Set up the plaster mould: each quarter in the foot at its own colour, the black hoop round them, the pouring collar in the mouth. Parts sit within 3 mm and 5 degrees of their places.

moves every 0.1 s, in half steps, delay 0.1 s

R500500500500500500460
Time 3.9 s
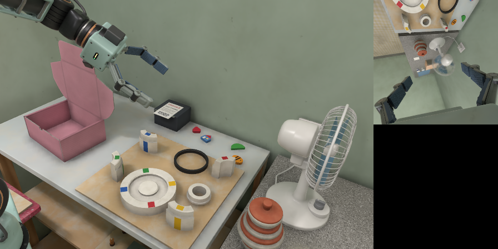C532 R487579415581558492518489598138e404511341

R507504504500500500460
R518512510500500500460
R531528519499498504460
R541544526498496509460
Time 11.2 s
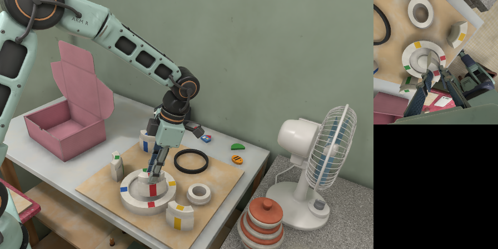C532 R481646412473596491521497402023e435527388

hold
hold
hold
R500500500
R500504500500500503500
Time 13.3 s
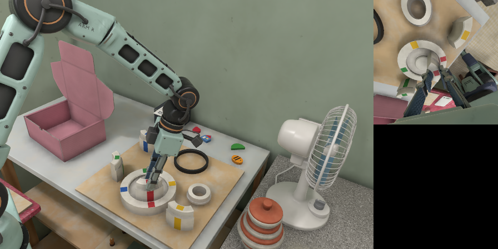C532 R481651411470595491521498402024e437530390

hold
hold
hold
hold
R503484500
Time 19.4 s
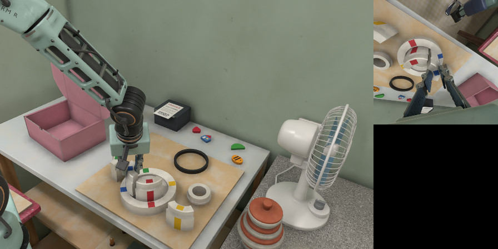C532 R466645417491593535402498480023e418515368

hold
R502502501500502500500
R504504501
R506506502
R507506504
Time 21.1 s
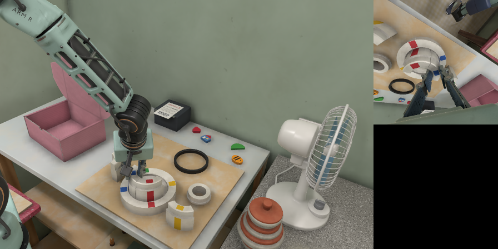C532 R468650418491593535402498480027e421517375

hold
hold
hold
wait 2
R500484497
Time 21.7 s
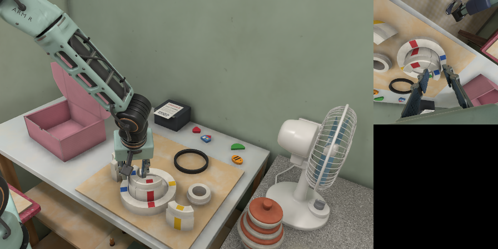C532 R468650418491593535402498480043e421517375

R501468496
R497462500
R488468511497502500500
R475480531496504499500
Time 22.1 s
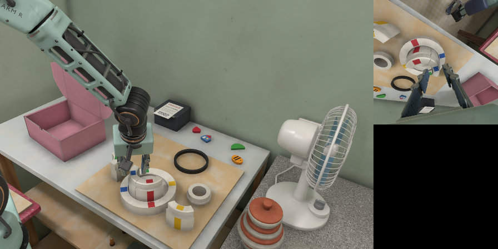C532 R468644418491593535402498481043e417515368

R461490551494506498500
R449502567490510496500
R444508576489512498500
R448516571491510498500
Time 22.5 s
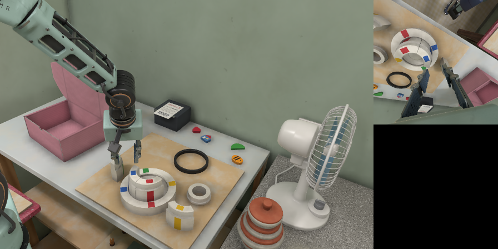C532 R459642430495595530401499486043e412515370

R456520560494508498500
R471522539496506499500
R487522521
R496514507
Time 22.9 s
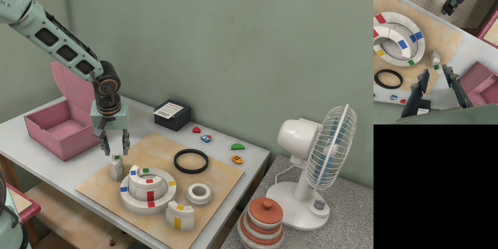C532 R451647441498597525400500492043e408518379

hold
hold
R500500500
R500502500
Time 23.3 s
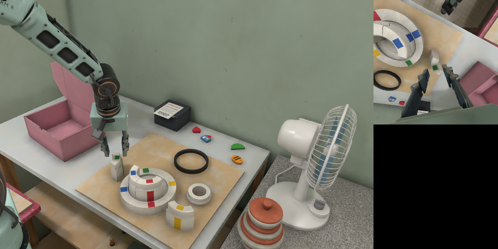C532 R451648441498597525400500492043e409518379

R502512501
R500522503
R500526503
R500526503
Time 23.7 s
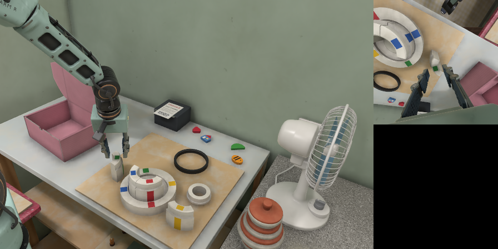C532 R451651442497597525400499492043e410519382

R500524503
R499520502e498508517
R499510502
hold
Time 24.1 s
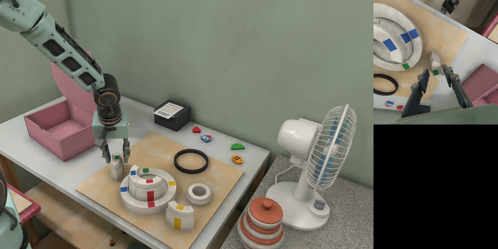C532 R451656442497597525400499492043e410521386

hold
R501500498500500500460
R500500500500500500460
R500500500500500500460
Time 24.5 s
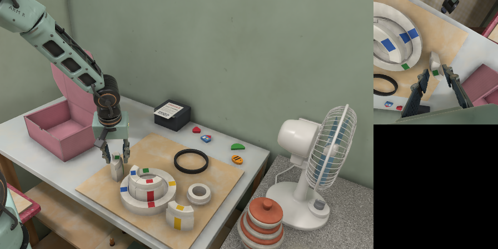C532 R451656442497597525400500492039e410521386

R500500500500500500466
hold
hold
hold
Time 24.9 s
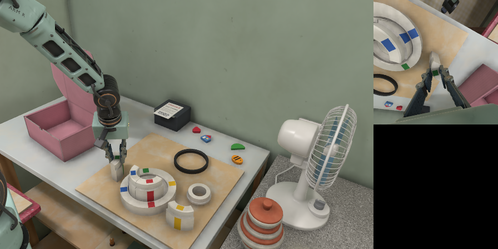C532 R451656442497597525400500492023e410521386

hold
hold
hold
R500486500
R500470500500496500500
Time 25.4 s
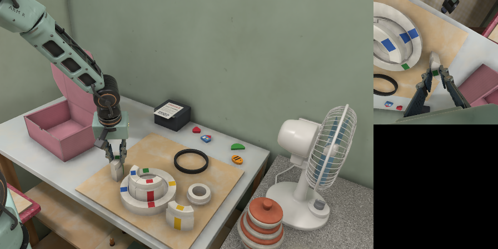C532 R451656442498597525400500492023e410521386

R503460500500486500500
R507462498500474500500
R513466498500458500500
R517468496500444500500
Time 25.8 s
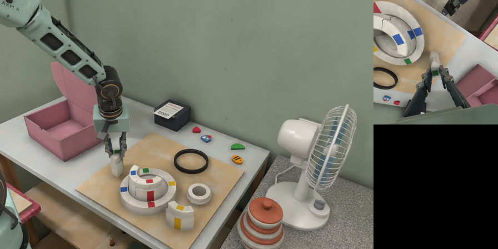C532 R452648442494597525403500478023e411519380

R524472494500436500500
R528478493502434501500
R534486492502434501500
R535492491501434498500
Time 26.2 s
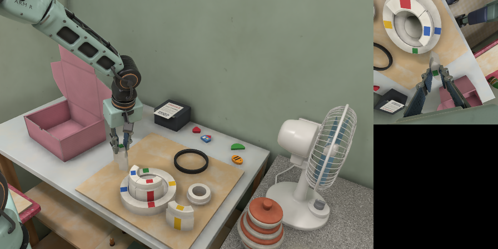C532 R456643441484597520420499440023e416519382

R535496491501434498500
R538498490501434498500
R538500490500434500500
R536502489500436500500
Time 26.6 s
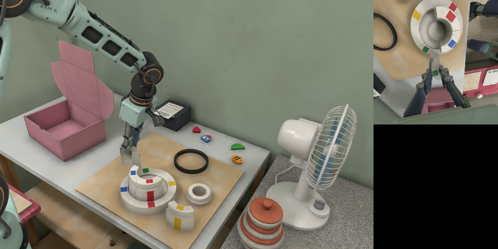C532 R465642439475596509465500406023e425525389

R533502489501438498500
R532504488501442498500e521520521
R529506488500454500500
R528508490500466500500
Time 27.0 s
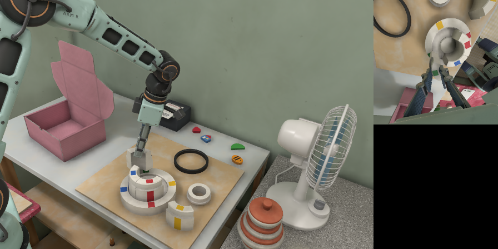C532 R472643436474596498509500400023e430529393

R522512487500480500500
R515514486501490498500
R506508490
hold
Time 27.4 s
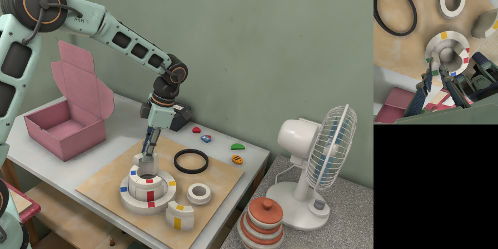C532 R476645434474596495522501402023e433530394

hold
hold
R501502498
R501504496500500503500
R500506494
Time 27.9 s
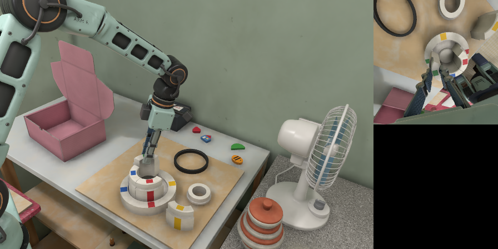C532 R476646433474597495522501403023e433531394

R501508496
R501510496
R501510496
R500508497
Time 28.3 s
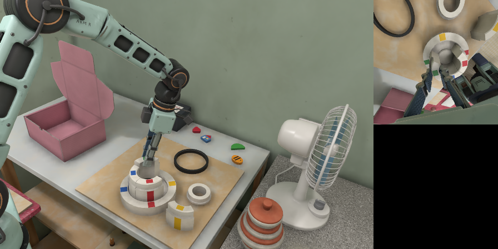C532 R476647432473596495522501403023e434531394

R498508499
R500510500
R500510500
R500506500
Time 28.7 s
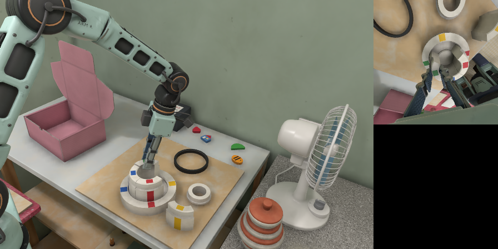C532 R476650432473596495522501403023e435532395

hold
hold
R500500500500500500520
hold
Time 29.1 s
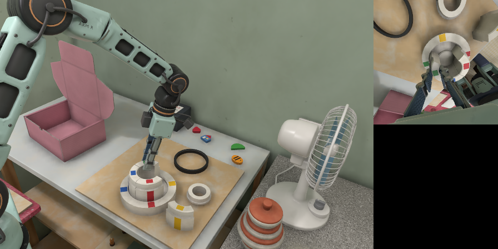C532 R476650432474596495522501403024e435532395

hold
hold
hold
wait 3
R502484501
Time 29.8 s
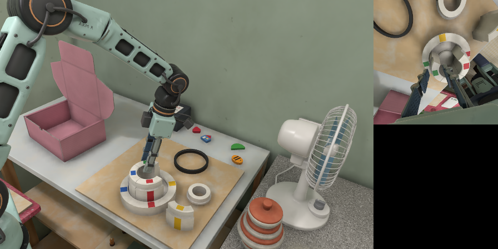C532 R476650432474596495522501403043e435532395

R506468500
R511462494501502496500
R516464482504506490500
R521474470509510478500
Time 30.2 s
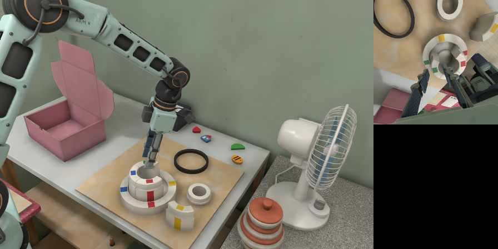C532 R478645431475597495522501402043e434530393

R527486460511516467500
R532494451513524455500
R539500441515532449500
R543506426511538451500
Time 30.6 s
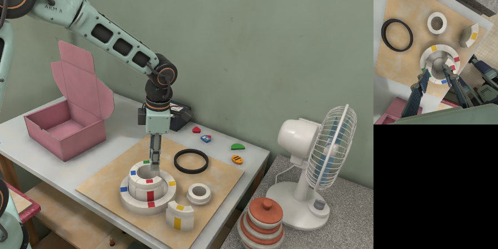C532 R484641423498600504510505401043e424520380

R546510418504542459500
R546512421495542472500e472498507
R543514424489540485500
R538514435483534495500
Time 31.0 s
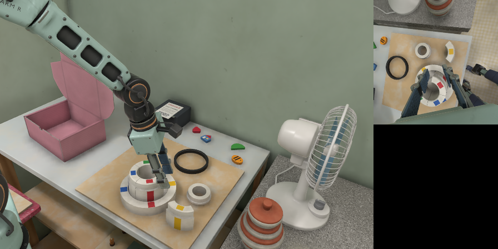C532 R493643406529596504483510402043e416516372

R532516446483524501500
R523518462490512502500
R514520475496506502500
R506512490497502500500
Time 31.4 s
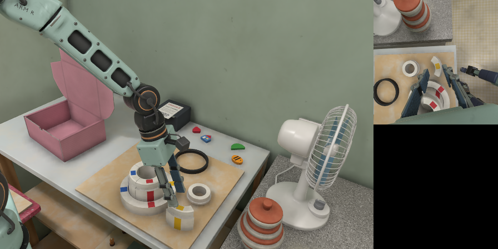C532 R500647394529595490465501406043e419520382

hold
hold
hold
R503512500
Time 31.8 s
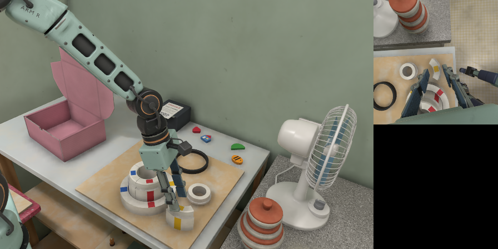C532 R500648393529595489465500406043e419520382

R504522498
R505528497
R504526498
R504524498
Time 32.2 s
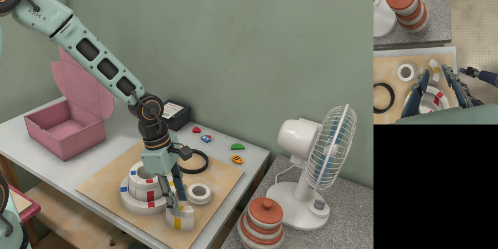C532 R501652393529595488465500406043e421522385

R503518500
hold
R500502500
R499500502500500500460
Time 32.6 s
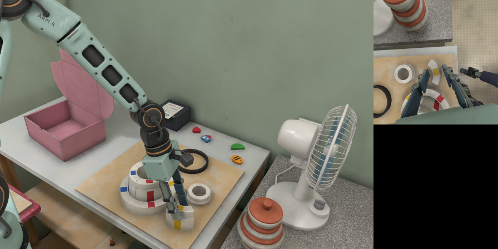C532 R502656392529595488465499406043e424523387

R500500500500500500460
R500500500500500500460
R500500500500500500467
hold
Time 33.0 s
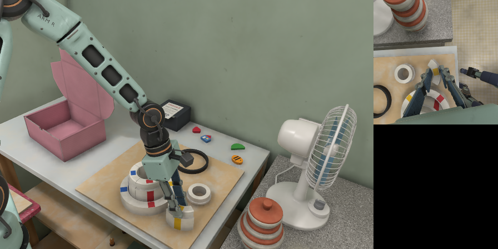C532 R502656392530595488465500406024e424523387

hold
hold
hold
hold
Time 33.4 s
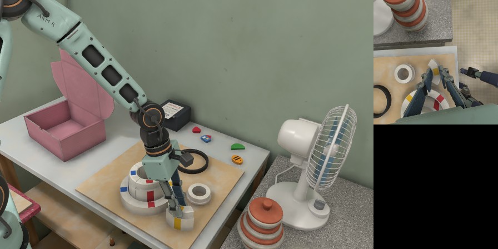C532 R502656392530595488465499406023e424524387

hold
R500484500500498500500
R500468500500494500500
R500460506500484500500
R499462513500470500500
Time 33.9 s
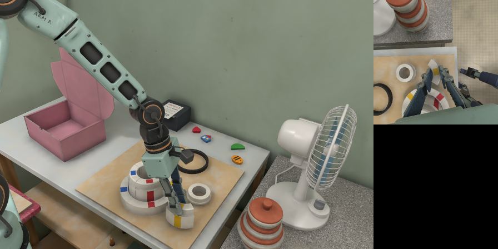C532 R502652393530595489467499406023e422522385

R499470523500452500500
R498476530500438500500
R497482534500432500500
R497488534500430500500
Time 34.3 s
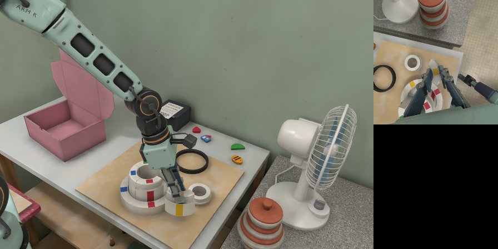C532 R501646397532595499500499400023e421517374

R495490536500428500500
R497492537500428500500
R495494539500428500500
R494496537500428500500
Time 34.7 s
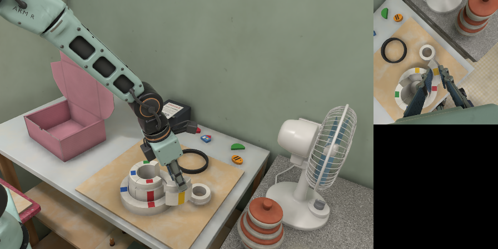C532 R500644406526595517556499417023e427516364

R494496537500428500500
R492496536500428500500
R491498537500428500500
R490498536500428500500
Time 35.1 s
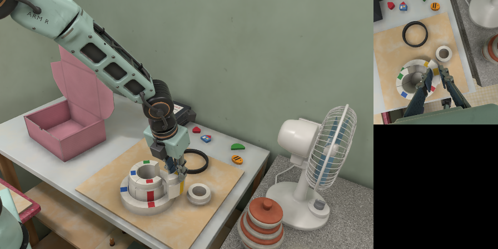C532 R499643414514595528591500458023e434517363

R487500533500430500500
R484502531501436498500
R478504526501448498500
R474506517500460500500
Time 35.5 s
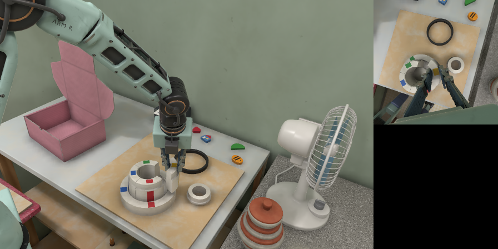C532 R496643421500595531600500501023e439519363

R472508507500476500500
R474510499500488500500
R483506498
hold
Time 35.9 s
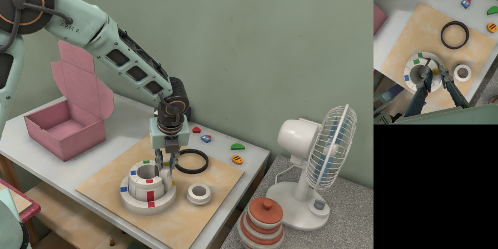C532 R490645423494595531598499522023e440520363

R500500500
hold
hold
R497502500
R496506499
